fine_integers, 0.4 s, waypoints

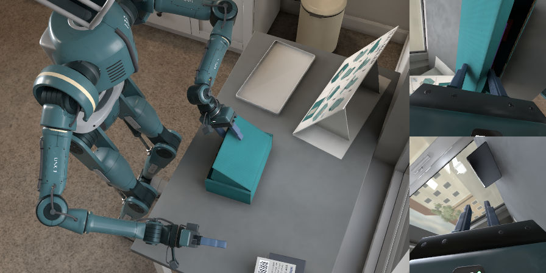R 568 -375 892, 98 18 -6, -12 35 -93, 30. L 480 -13 908, 52 -2 -86, -86 1 -52, 46. Base. Camera 793 -904 2322, -24 51 -83, 94 35 -5
56834,-37469,89216,-10767,13058,-7746,2990,47987,-1329,90787,-19021,19356,-5467,4634,0,0,0

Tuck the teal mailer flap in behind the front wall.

62203,-40235,85538,-13782,10544,-9657,2990,48039,-1321,90703,-19043,19409,-5390,4542,-4,-3,0
